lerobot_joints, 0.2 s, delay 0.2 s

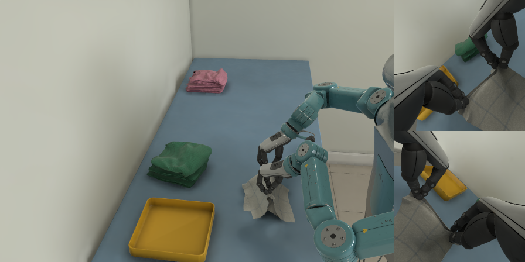R joints 55 66 -50 139 43 -76 65, 452 -227 124, 7 11 -99, 99 6 8, 0, tips 15 36 125, 22 50 126, 5 50 125. L joints 77 3 -76 105 31 -89 72, 467 -114 124, 4 -13 -99, -94 34 -8, 0, tips 11 -44 124, 21 -43 123, 5 -51 126. Torso joints 250. Base. Camera 659 904 966, 3 -86 -52, -100 -1 -4
{"right_j1.pos": 54.8, "right_j2.pos": 66.3, "right_j3.pos": -49.5, "right_j4.pos": 139.1, "right_j5.pos": 43.2, "right_j6.pos": -76.1, "right_j7.pos": 64.5, "right_grip.pos": 0, "right_thumb_x.pos": 15.0, "right_thumb_y.pos": 35.8, "right_thumb_z.pos": 124.9, "right_index_x.pos": 21.8, "right_index_y.pos": 50.0, "right_index_z.pos": 125.5, "right_middle_x.pos": 4.8, "right_middle_y.pos": 50.3, "right_middle_z.pos": 125.3, "left_j1.pos": 76.9, "left_j2.pos": 3.4, "left_j3.pos": -76.1, "left_j4.pos": 104.7, "left_j5.pos": 31.1, "left_j6.pos": -88.7, "left_j7.pos": 71.9, "left_grip.pos": 0, "left_thumb_x.pos": 11.4, "left_thumb_y.pos": -43.7, "left_thumb_z.pos": 123.5, "left_index_x.pos": 20.8, "left_index_y.pos": -43.5, "left_index_z.pos": 123.2, "left_middle_x.pos": 4.7, "left_middle_y.pos": -51.2, "left_middle_z.pos": 126.4, "t1.pos": 249.9, "forward.pos": 0.0, "left.pos": 0.0, "turn_left.pos": 0.0}

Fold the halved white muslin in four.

{"right_j1.pos": 55.9, "right_j2.pos": 66.1, "right_j3.pos": -48.8, "right_j4.pos": 139.2, "right_j5.pos": 44.3, "right_j6.pos": -77.0, "right_j7.pos": 64.1, "right_grip.pos": 0, "right_thumb_x.pos": 20.1, "right_thumb_y.pos": 72.7, "right_thumb_z.pos": 106.0, "right_index_x.pos": 17.9, "right_index_y.pos": 25.9, "right_index_z.pos": 112.5, "right_middle_x.pos": 5.3, "right_middle_y.pos": 39.2, "right_middle_z.pos": 119.3, "left_j1.pos": 77.8, "left_j2.pos": 3.4, "left_j3.pos": -75.3, "left_j4.pos": 104.7, "left_j5.pos": 31.8, "left_j6.pos": -89.3, "left_j7.pos": 71.1, "left_grip.pos": 0, "left_thumb_x.pos": 19.5, "left_thumb_y.pos": -75.9, "left_thumb_z.pos": 105.7, "left_index_x.pos": 18.2, "left_index_y.pos": -25.0, "left_index_z.pos": 112.2, "left_middle_x.pos": 5.0, "left_middle_y.pos": -36.2, "left_middle_z.pos": 118.0, "t1.pos": 249.9, "forward.pos": 0.1, "left.pos": -0.1, "turn_left.pos": 0.0}
